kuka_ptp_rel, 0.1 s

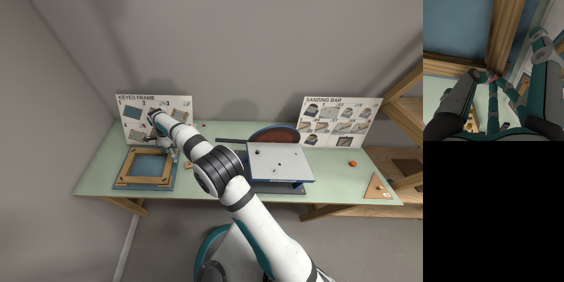R joints -78 58 54 0 68 84, 207 699 49, 0 0 -100, 99 -11 0, 8, tips 0 -12 147, 93 -30 143, 7 10 147, -7 9 147, -93 -30 143. Torso joints 617. Base. Camera -2 236 734, 47 37 -80, 62 -78 0

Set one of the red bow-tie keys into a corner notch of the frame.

GRIP(7.0)
SET_thumb({thumb_x 0.0, thumb_y -2.1, thumb_z 1.0})
SET_middle({middle_x 0.0, middle_y 2.0, middle_z 1.0})
SET_ring({ring_x 0.0, ring_y 1.5, ring_z 0.5})
